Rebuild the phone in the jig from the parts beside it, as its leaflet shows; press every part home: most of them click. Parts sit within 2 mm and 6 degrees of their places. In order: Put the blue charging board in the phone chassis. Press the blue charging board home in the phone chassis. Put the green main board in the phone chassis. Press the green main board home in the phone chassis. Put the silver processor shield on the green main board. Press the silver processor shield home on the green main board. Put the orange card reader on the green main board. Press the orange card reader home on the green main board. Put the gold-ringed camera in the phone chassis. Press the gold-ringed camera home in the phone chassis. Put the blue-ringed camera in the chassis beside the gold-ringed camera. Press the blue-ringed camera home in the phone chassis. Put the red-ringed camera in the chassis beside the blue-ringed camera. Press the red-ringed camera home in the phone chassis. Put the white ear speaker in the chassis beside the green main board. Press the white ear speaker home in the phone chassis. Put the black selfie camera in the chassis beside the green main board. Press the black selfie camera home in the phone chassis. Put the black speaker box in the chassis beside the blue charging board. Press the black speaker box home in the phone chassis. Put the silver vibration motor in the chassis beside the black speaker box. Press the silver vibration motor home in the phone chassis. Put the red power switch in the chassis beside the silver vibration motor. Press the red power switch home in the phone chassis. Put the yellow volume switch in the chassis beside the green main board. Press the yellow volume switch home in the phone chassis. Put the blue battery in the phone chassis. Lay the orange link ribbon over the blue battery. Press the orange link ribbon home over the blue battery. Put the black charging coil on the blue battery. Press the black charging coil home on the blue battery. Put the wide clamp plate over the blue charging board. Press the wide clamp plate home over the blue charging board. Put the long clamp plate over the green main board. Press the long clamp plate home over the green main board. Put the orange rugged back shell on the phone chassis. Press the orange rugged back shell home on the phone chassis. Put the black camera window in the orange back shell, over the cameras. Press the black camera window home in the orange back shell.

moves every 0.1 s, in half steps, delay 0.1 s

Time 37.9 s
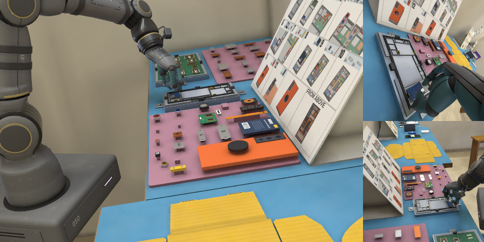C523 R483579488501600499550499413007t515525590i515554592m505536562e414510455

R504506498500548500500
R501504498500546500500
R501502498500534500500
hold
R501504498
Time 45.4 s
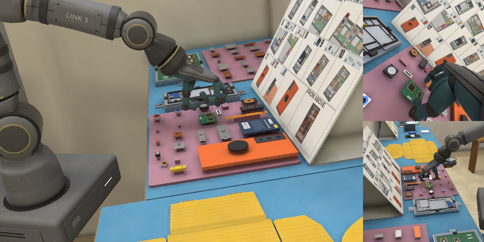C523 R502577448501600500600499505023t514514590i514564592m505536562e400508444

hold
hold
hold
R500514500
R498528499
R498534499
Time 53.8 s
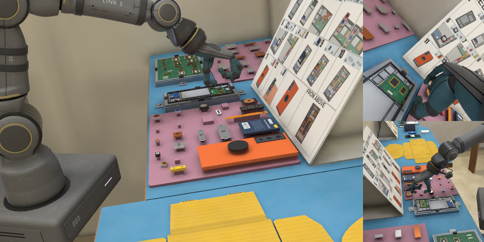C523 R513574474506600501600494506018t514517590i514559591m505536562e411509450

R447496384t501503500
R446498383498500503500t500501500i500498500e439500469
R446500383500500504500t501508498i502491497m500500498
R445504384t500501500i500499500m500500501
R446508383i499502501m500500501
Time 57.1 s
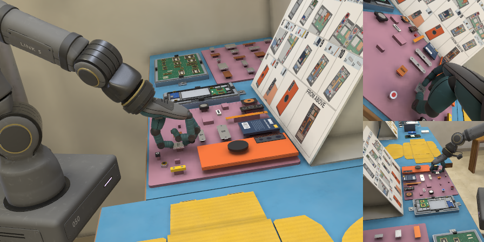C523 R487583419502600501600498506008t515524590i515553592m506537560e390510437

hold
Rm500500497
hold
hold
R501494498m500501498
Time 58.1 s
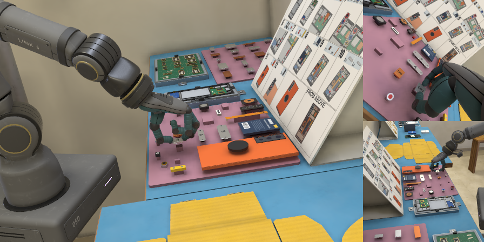C523 R487580419503600500600497506008t515524591i515552592m506538555e389510437

R525454565
R534458592
R541474609
R543486617
R542500619
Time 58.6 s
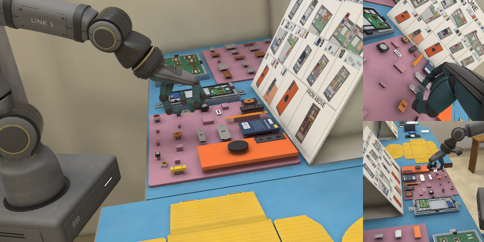C523 R493572435502600500600498506008t515524591i515552592m506538555e389509440

R542504619
R542510619
R543512620
R543514620
R542514619
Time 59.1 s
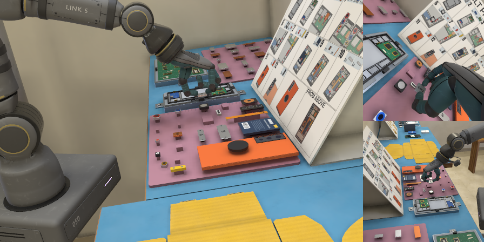C523 R502573459502600500600498506008t515524591i515552592m506538555e398508445

R542514619
R541516616
R537520600
R528522579
R516516549
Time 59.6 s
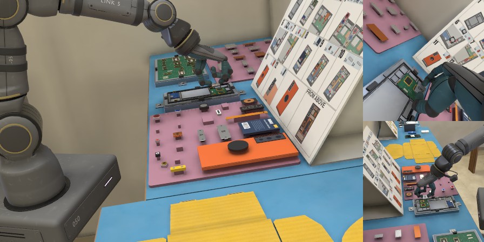C523 R510577483502600500600498506008t515524591i515552592m506538555e412509451

hold
R501502505
hold
hold
hold
hold
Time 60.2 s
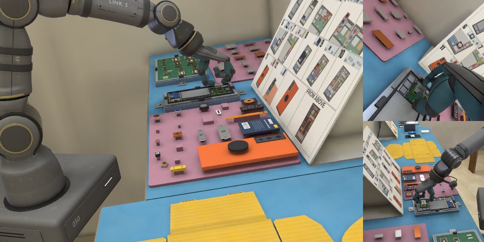C523 R512579487502600501600498506008t515524591i515552592m506538555e416510453

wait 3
R503508495515500502500
R504514493528498504500
R504516493529500503500
R503512495518500501500
R501508498
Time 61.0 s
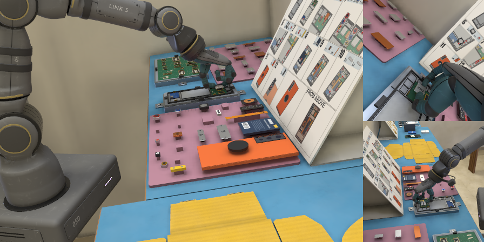C523 R512580487501599511600498507008t515524591i515552592m506538555e416510451

Rt500503499i500497499
Rt500501500i500499500
Rt500499500i500501500
Rt500498500
Rt500497500i500503500
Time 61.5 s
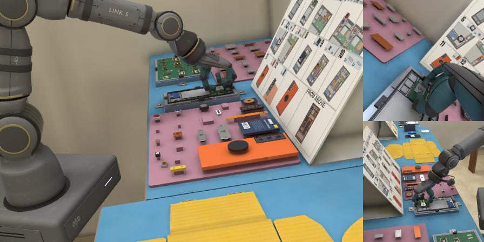C523 R512581487501599514600498506008t515524591i515552592m506538555e416510451

hold
Rt500499500i500503500m500500502
Rt500501500m500499504
Rt500501500m500500505
Rm500500505
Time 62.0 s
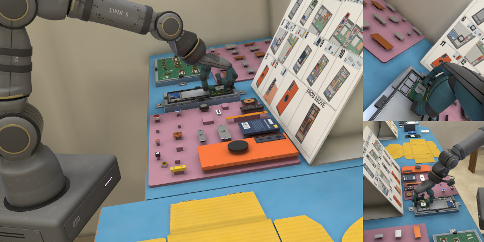C523 R512582487501599514600498506012t515522591i515556592m506537557e416510451

Rm500500504
Ri499500500
hold
hold
R498494499495500497500
R503488499490500494500
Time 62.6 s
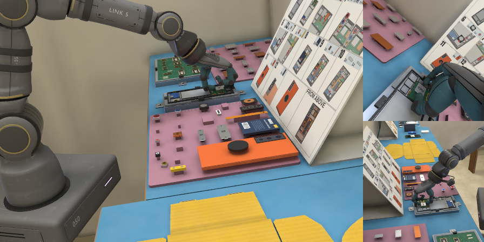C523 R512582487501599514600498506012t515522591i514556592m506537562e416510451

R515486502482502487500
R532490505478502482500
R529498505481502484500
R520506502
R504510500
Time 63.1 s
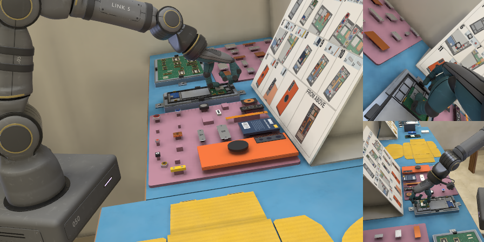C523 R516580487509600503599491506012t515522591i514556592m506537562e417511453

R498516499498500499500
R495520497
R495522497
R498520496t500498502
R499518497
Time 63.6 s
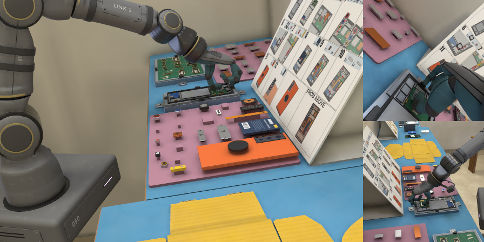C523 R516581488511599501599489506009t514525588i514556592m506537562e418511454

Rt500495504
hold
Rt500494505
Rt500493505
R504508498t501492506
R508492498
R506474490t501495503
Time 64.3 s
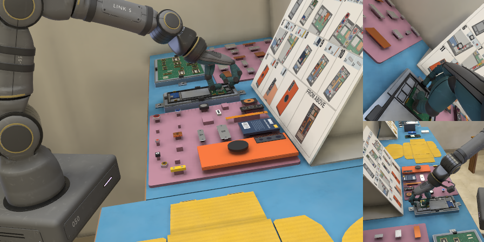C523 R516581488511599501599489506009t514525589i514556592m506537562e418511454

R496460475499500502500t500496503
R479452448501500503500
R460456421t500502499
R445470399500498504500
R438482388
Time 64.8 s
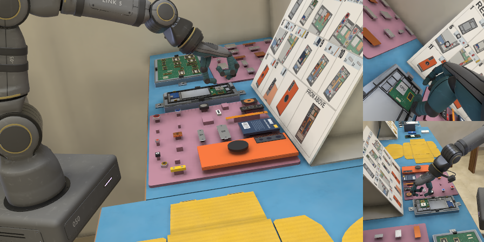C523 R513574479509600501599491506013t514521592i514556592m506537562e412510451

R438492383500500504500
R438498383500500504500
R439504381499500506500e433502468
R438508383
R438512383499500506500
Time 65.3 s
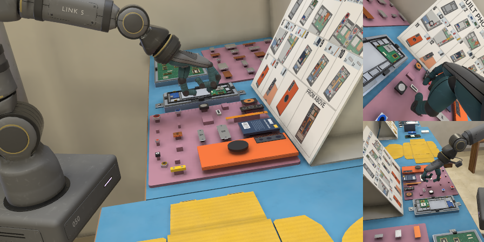C523 R499573456507600500600493507012t515522591i514556592m506537562e396508445

R438516383
R444518393501500505500
R452522412501500505500
R466520439500500504500
R483514465498500503500
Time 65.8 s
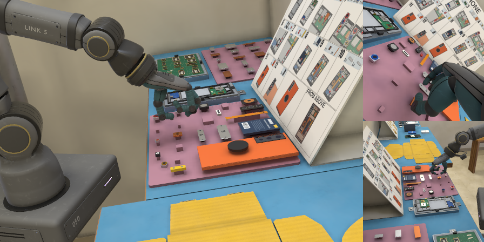C523 R487576434504600501600496507012t515522591i514556592m506537562e385510439

R495506485
hold
hold
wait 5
R503514499
R503528499500502500500
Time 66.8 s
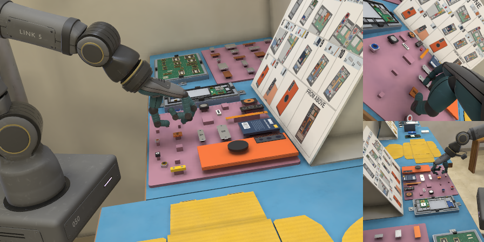C523 R486578432503600500600497507012t515522591i514556592m506537562e384511438

R503534499
R500530500
R500520500
R500512500
hold
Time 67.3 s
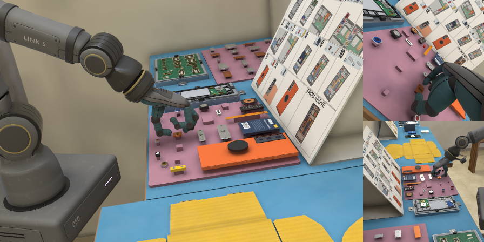C523 R486583432503600500600497506012t515522591i514556592m506537562e386510438

R501502498
hold
Rt500504500i501495500
hold
Ri501495500
Rt500500499i500499500
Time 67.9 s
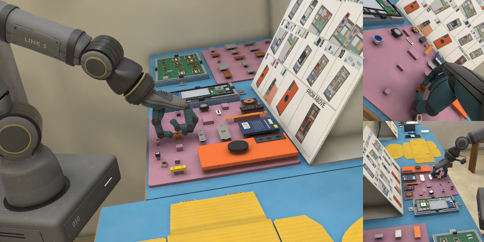C523 R486584432503600500600497506008t515524591i515553592m506537562e386510438

Ri500498499m500500499
Rt500501498i500497498m500500497
Rt500503499i500496498
Rm500500497
Rt500503499m500500497
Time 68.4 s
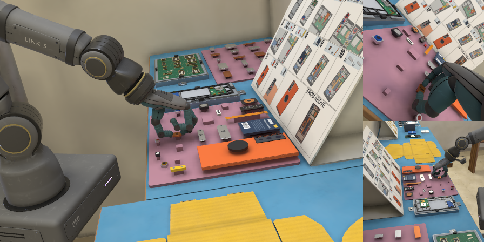C523 R486584432503600500600497506007t515525590i515551591m506537560e386510438

hold
Rm500500497
hold
hold
R501494498
R501488498
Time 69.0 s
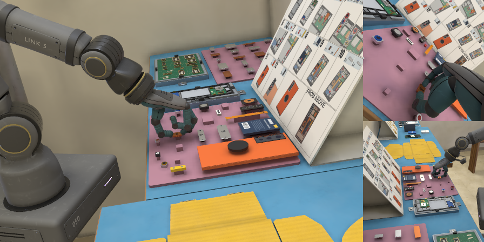C523 R486584432503600500600497506007t515525590i515551591m506537555e386510438

R501480498
R502472501
R510464515
R519456534
R535458567
